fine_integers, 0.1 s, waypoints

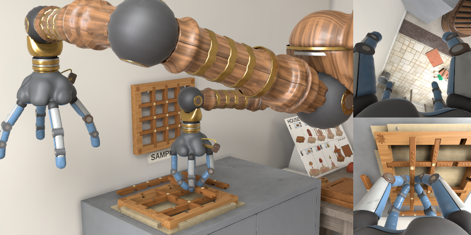R 626 -7 60, -1 0 -100, 80 60 -1, 19, tips 0 -19 178, 19 1 178, 1 19 178, -19 -1 178. L 627 534 306, 7 -2 -100, -42 -91 -1, 195, tips 0 110 179, 110 0 179, 0 -110 179, -110 0 179. Base. Camera -326 1216 600, 63 -75 -20, -77 -63 -2
62608,-691,5985,-14088,-28016,67,1858,0,-1937,17838,1890,124,17830,118,1881,17811,-1884,-105,17820,62694,53402,30618,30620,-6692,1115,19540,0,10975,17883,10980,-1,17881,0,-10980,17881,-10978,1,17882,0,0,0

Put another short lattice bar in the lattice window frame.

62586,-651,5611,-14107,-28043,2,387,0,-1418,17594,1201,-326,17456,-382,1381,17611,-1184,395,17520,62717,53463,30557,30619,-6689,1124,19540,0,10975,17883,10980,-1,17881,0,-10980,17881,-10978,1,17882,37,40,8
